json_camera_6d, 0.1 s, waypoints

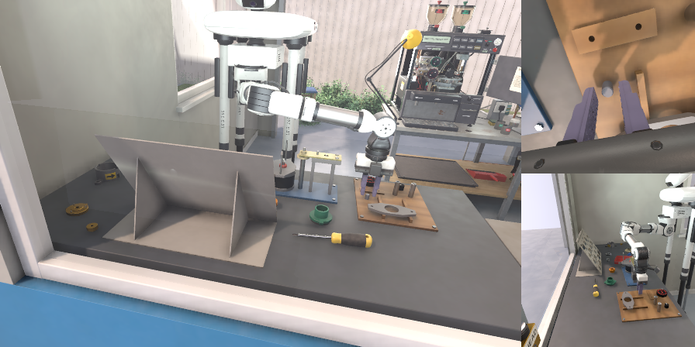R 350 59 1037, -4 90 43, 98 13 -18, 25. Base. Camera 517, 4 -90 -43
{"arm": {"position": [0.350, 0.059, 1.037], "rotation": [0.217, -0.411, 0.885, 0.975, 0.129, -0.179], "gripper": 0.025}, "base": [0.000, 0.000, 0.000]}

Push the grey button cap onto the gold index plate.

{"arm": {"position": [0.349, 0.067, 1.041], "rotation": [0.226, -0.409, 0.884, 0.973, 0.132, -0.188], "gripper": 0.025}, "base": [0.000, 0.000, 0.000]}
